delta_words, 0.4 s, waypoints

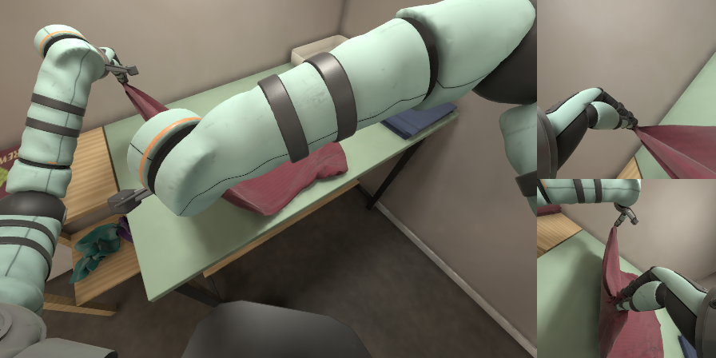R -127 299 235, -12 98 14, -24 -17 96, 0, tips 11 34 106, 19 44 106, 6 47 107. L -391 299 547, -14 92 36, 31 39 -87, 0, tips 10 -40 104, 18 -38 104, 3 -43 107. Base. Camera 540, -2 81 58, 100 2 0

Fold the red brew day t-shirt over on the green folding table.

R left 15 down 17 near 12 cw 1 tipright 1t506538480i496477487m498485492 L left 13 down 18 near 11 tipright 1 open 1t507468482i496518489m501514492 B500500500
